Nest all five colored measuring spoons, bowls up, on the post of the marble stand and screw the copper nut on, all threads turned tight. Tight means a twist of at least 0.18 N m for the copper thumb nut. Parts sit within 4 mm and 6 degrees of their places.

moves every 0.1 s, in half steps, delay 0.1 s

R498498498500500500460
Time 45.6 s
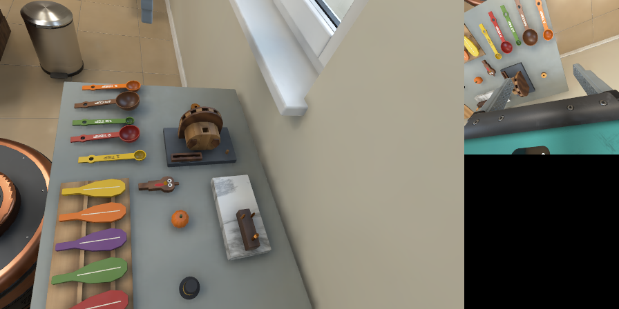C551 R473576397500600499487501599110

R491510495500498498460
R479528489501498496460
R460556481501496492460
R445582470501494490463
R436602465504492488500
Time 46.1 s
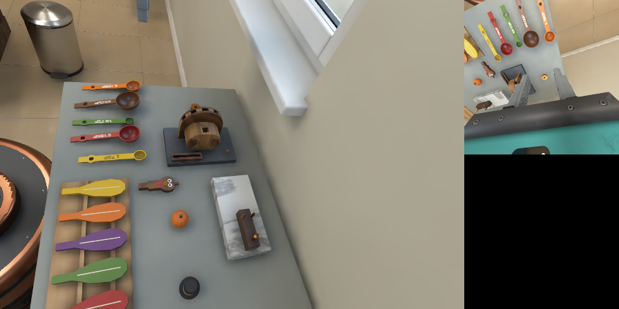C551 R469583394503600500485501599027

R432612463504492488500
R430614464504492488500
R430616464504492486500
R430616465504492486500
R432616466504492486500
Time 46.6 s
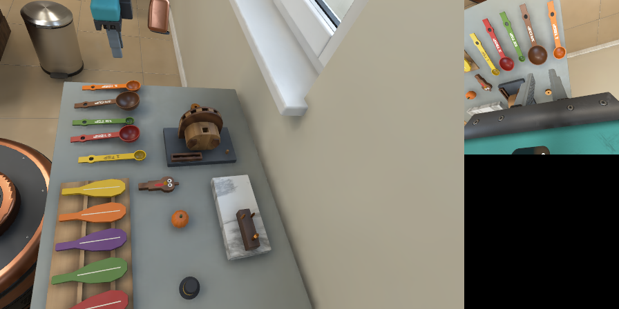C551 R455607387512599503479500598027

R436616466502492488500
R438616468502492490500
R447604473501494492500
R459586479503496492500
R476556488
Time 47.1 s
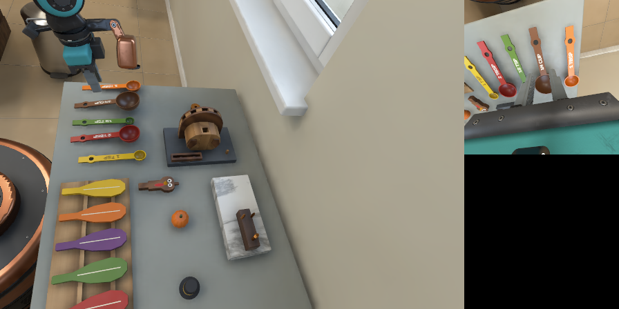C551 R443630381518598505474500597027

R487528494
R494508497
hold
hold
hold
hold
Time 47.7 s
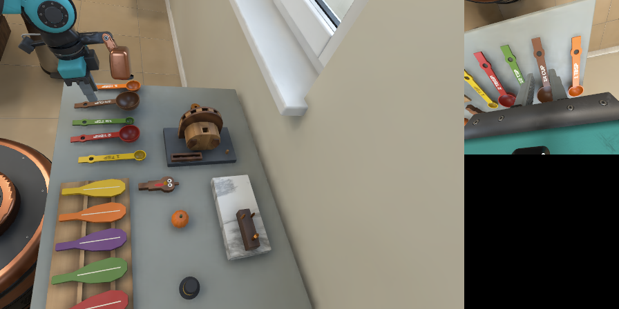C551 R442634380520598506474500597027

hold
R498496500500498500500
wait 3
R498500500
R502516502500502500500
R503534505
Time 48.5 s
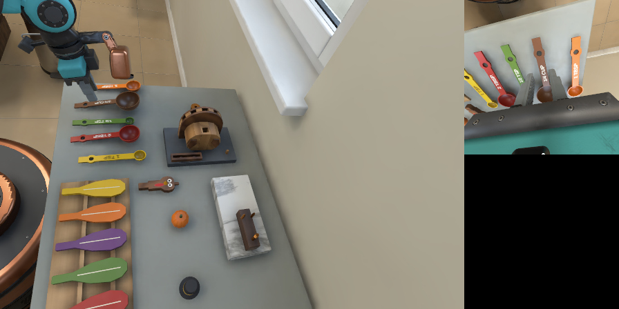C551 R442634380519598506473500596027

R503548505498504500500
R501546504
R500532500
R498516500
hold
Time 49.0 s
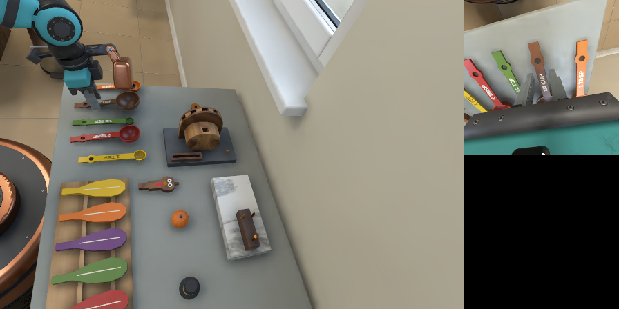C551 R443642381519598505475501597027

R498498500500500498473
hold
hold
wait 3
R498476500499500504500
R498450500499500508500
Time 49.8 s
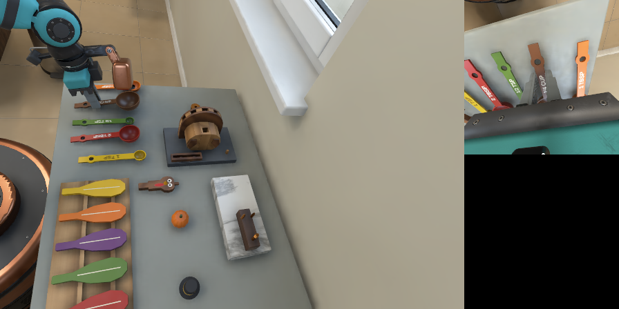C551 R443643381520598505475501597015

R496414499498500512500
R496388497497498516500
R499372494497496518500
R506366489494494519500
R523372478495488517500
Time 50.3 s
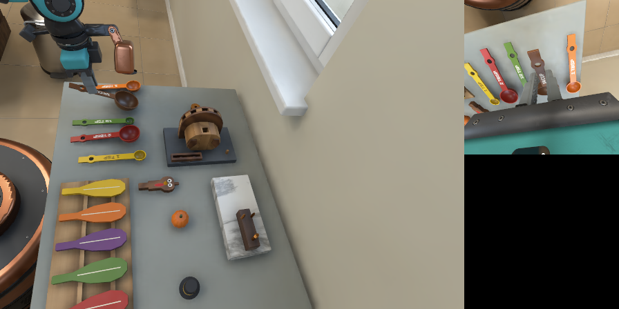C551 R442624381511599503474500596011

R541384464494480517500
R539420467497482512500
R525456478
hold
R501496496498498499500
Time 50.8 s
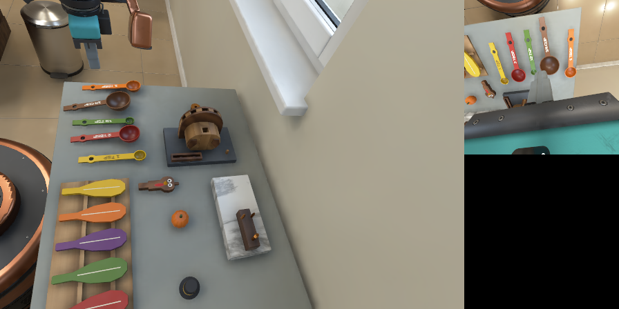C551 R448606376502600502465499594000

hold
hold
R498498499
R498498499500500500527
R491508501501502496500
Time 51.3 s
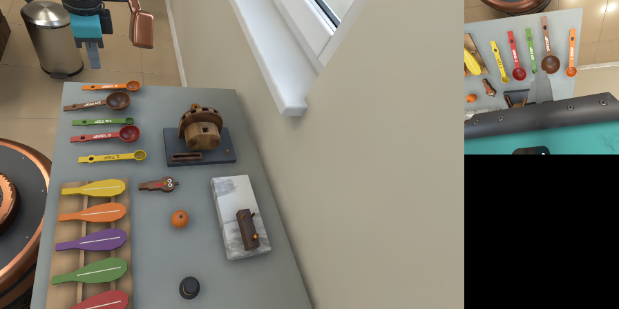C551 R449606375502600501464500593000

R479526505503502492500
R463554508506504485500
R451580512507506481500
R447600512507506479500
R453610510507506479500
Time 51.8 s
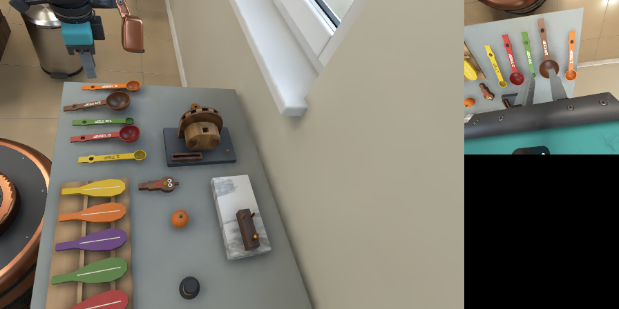C551 R443615377510599503466500594027

R462604508506504485500
R474586506505502489500
R485556503
R492528500
hold
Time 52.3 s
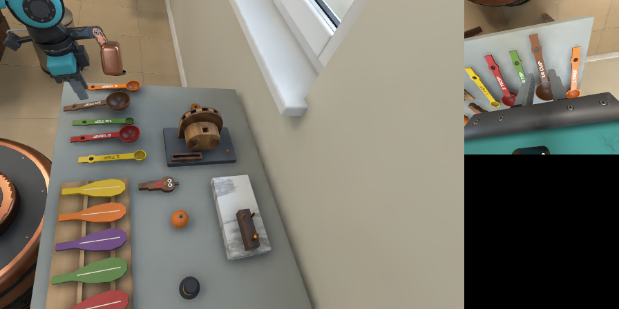C551 R437633378519598506468500595027

hold
hold
R500518500
R500536498500500498500
R500550498
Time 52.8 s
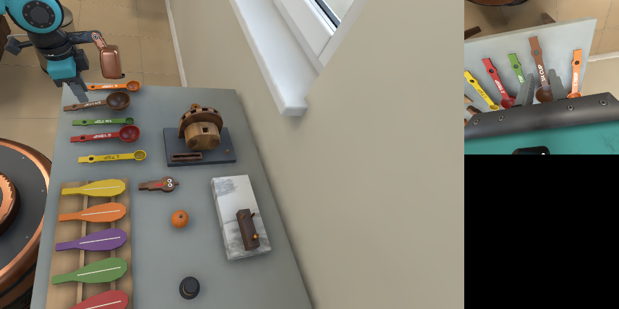C551 R437636378519598506468500595027

R500548498
R498532500
hold
hold
R498498500500500500473
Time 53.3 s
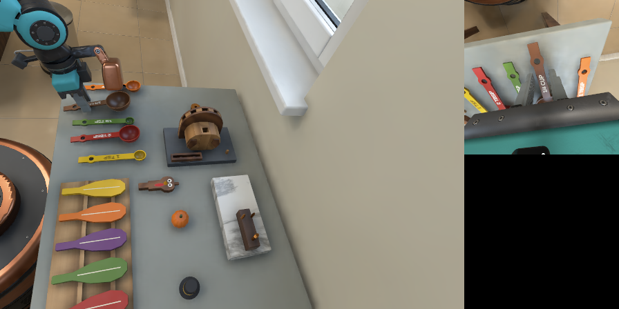C551 R437643378520598507468500595027

hold
hold
hold
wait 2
R498476500499500504500
R496450499499500506500
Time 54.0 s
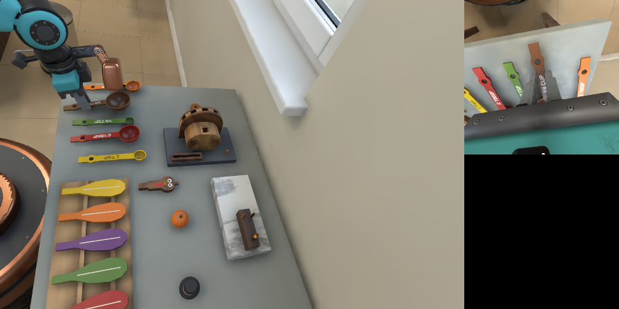C551 R437642378519598506468500595015

R496412499497500512500
R497386497494500515500
R499370494494498517500
R507364489493494519500
R525370478493488517500
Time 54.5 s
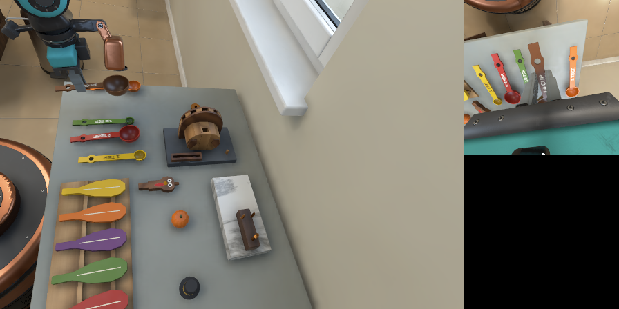C551 R437621377510599504467500595015

R545380465493480517500
R569404448494472513500
R587428436495464509500
R603458426496458505500
R610478421497456501500
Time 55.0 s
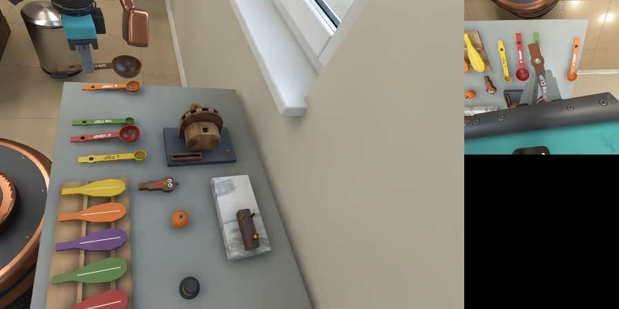C551 R451602367500600501449499586015

R613494420497456501500
R614498420498456499500
R615500419498454499500
R616502418498454499500
R617502419499454499500
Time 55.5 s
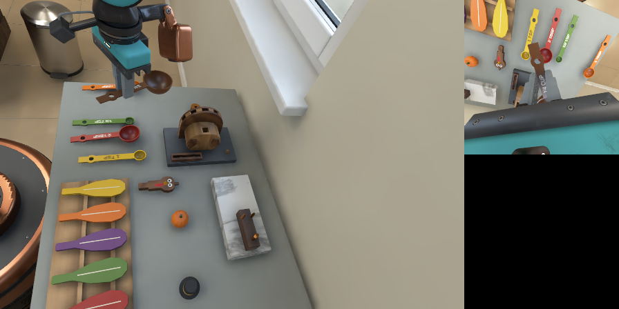C551 R474601351499600501425499566015

R617502418497454497500
R614500419499454498500
R614500418499454498500
R615500419499454498500
R616502419499454498500
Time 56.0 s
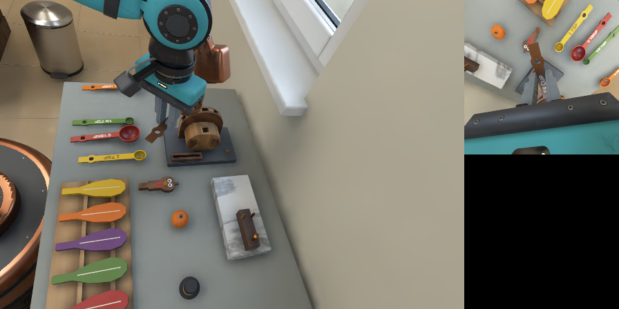C551 R498601335499600501408499538015

R615500419499454498500
R614500420499456498500
R613500421499456498500
R612500422500456498500
R614500421500454498500
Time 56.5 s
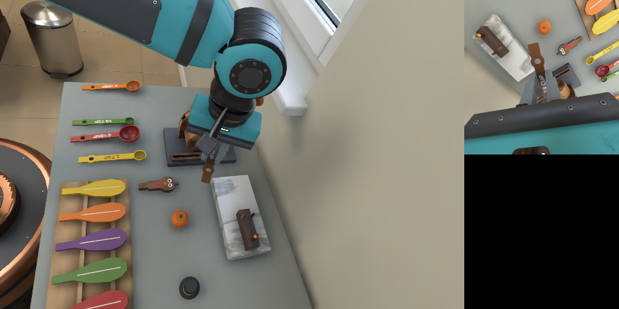C551 R522602318500600501400500507015

R612502421498456498500
R609518422498458498500
R600538431498460500500
R574570448500470500500
R546594467500480500500
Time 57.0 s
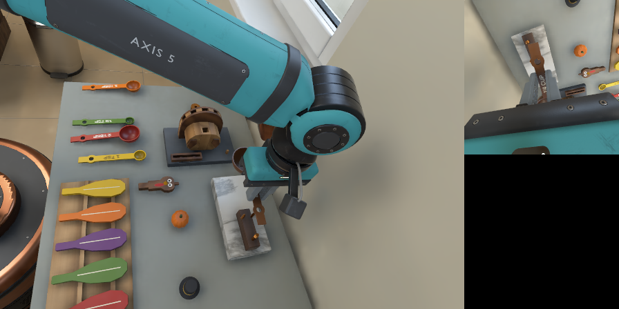C551 R543607303499600500403499477015

R520594486
R505578497
R499546502
hold
hold
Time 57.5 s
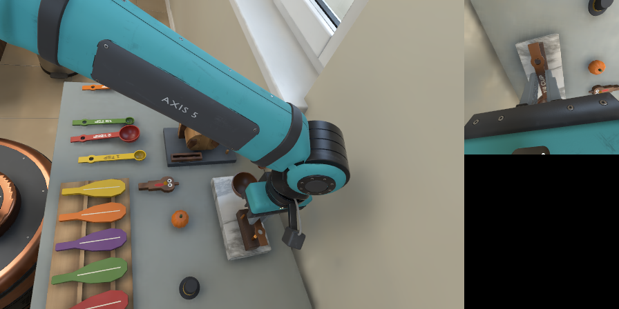C551 R546622301500600500404500474015

hold
hold
hold
hold
R497496503
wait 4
R499508498
R499520498502502499500
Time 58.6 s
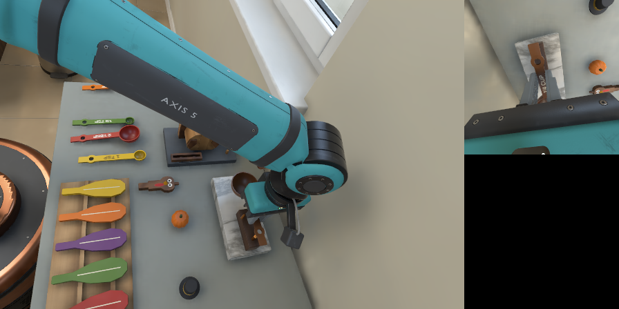C551 R546622302500600500404500474015

R501532498
R500538500
R500538500
R498536500
R498524500
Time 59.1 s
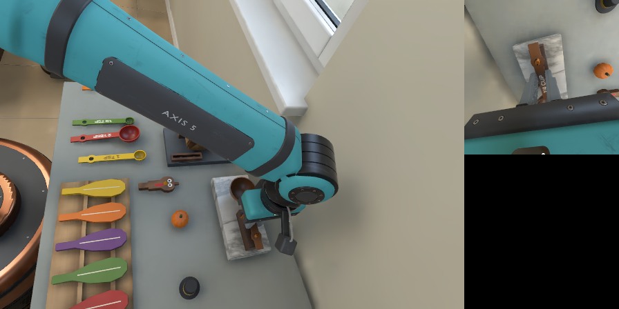C551 R546629301500600502403500475015

R498512501
hold
hold
hold
R498498501500500500512
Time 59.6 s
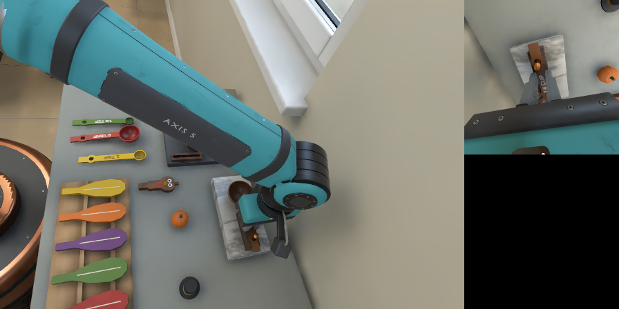C551 R546632301500600502403501475015

hold
hold
hold
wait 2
R498472501
R498444501
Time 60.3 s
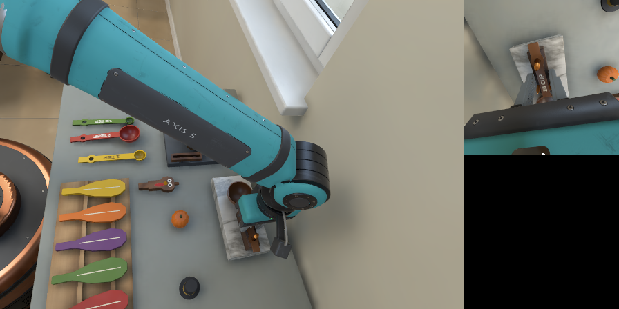C551 R546632301500600502403500475027

R488408505500504500500
R476392515500510500500
R448408528502524500500
R420440543502536500500
R402474554504544501500
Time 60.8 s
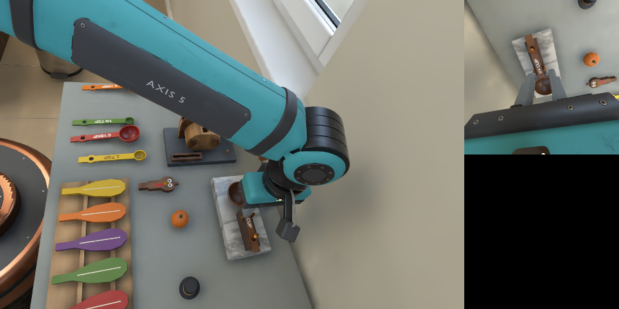C551 R540614305500600502401500485027

R395492558504548501500
R394500559504548500500
R392504558504548500500
R392504559506548500500
R393504556506550499500
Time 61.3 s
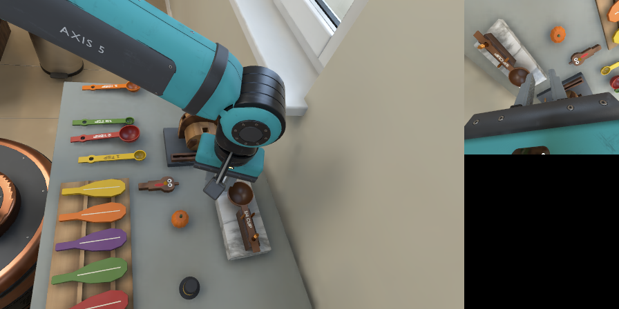C551 R518614317502600504402501519027

R394502557506550499500
R394502558504548499500
R393502557504548499500
R394504557505548497500
R394504556505548497500
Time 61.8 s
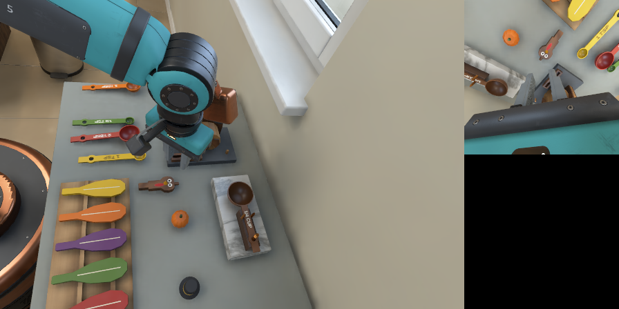C551 R497615328505600506415501552027

R394504557505548497500
R394504556503548498500
R394504556503548497500
R394506554503550497500
R393510555505550497500
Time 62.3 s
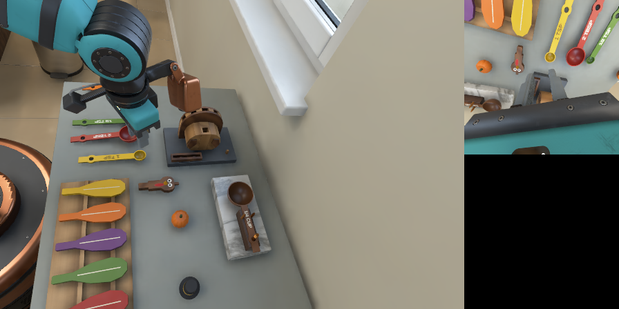C551 R475617340510599506438501578027

R393522554505548496500
R396534554505548496500
R404556550502544496500
R414572545502540496500
R437576532501530498500
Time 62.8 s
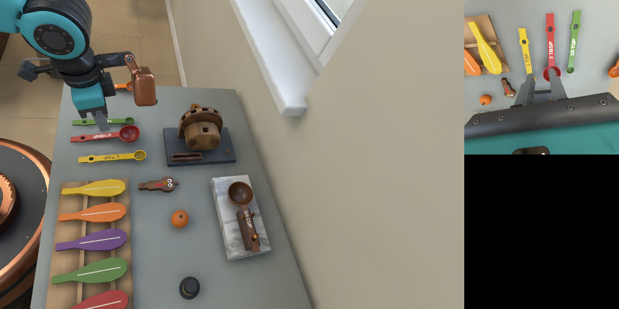C551 R455625350515599504467501594027

R457568520502518499500
R477544509502508500500
hold
hold
hold
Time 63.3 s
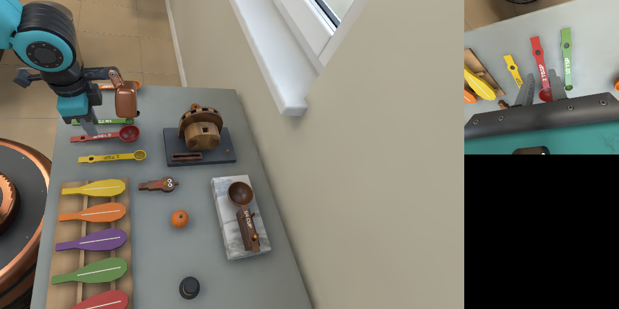C551 R450635353515599503475501597027

hold
hold
hold
R498498498
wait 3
R498516500500502500500
R500534502
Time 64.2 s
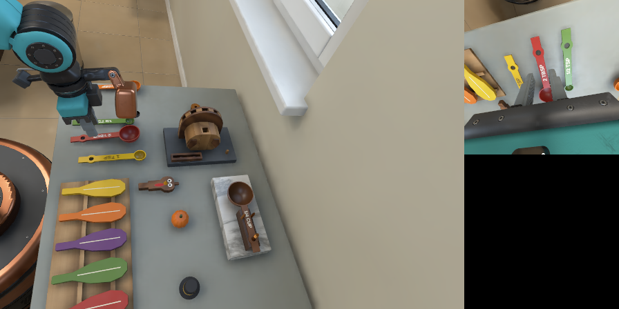C551 R450635353515599503475500597027

R500548502
R500548502502500498500
R498532500
hold
hold
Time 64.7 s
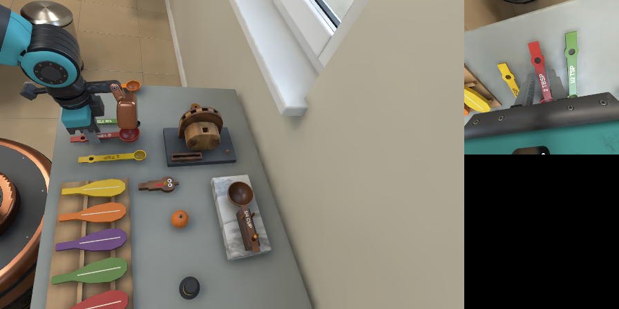C551 R450643353515599504475500597027

R498498500500500500473
hold
hold
hold
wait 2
R498474500500500502500
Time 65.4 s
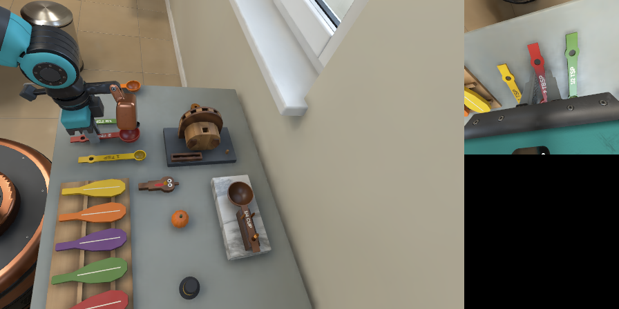C551 R450643353515599504475500597015

R498446500497500506500
R498406500496500510500
R496382499496500511500
R501364496496498513500
R508360491495494513500
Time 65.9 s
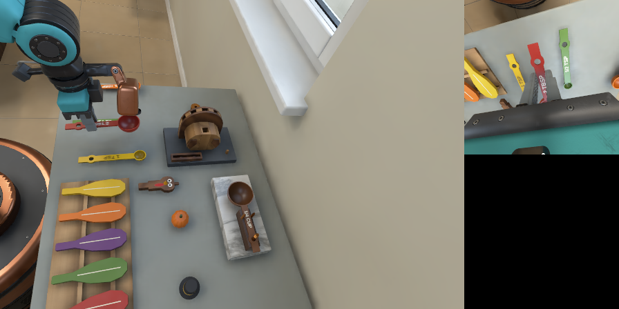C551 R450626353510599502475500597015

R528366481495484515500
R550378470495474513500
R574404459495464511500
R592430451498458508500
R602460444499452504500
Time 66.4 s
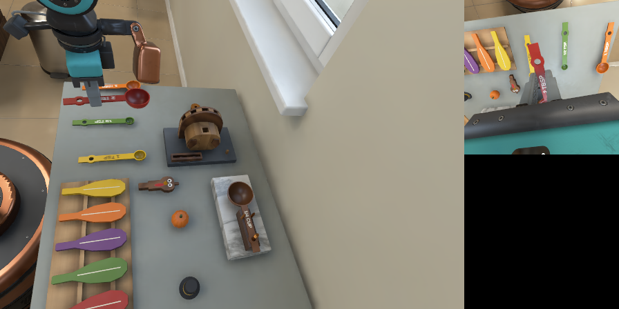C551 R460603347501600500458500591015

R606480440499450502500
R605494441498450499500
R606498442498450499500
R606500442498450499500
R606498441498450499500
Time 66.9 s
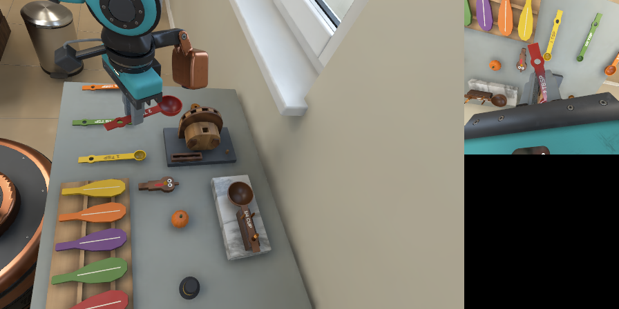C551 R482601335500600500429500570015

R606498442499452499500
R605498441499452498500
R604500442499452498500
R605500442500450500500
R605500442500450500500
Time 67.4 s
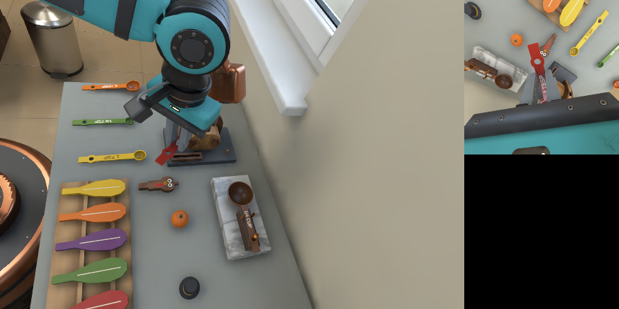C551 R504601323500600500409500541015

R606498443500450500500
R605498444499450498500
R605498444499450498500
R604500443498452498500
R605502443498452500500
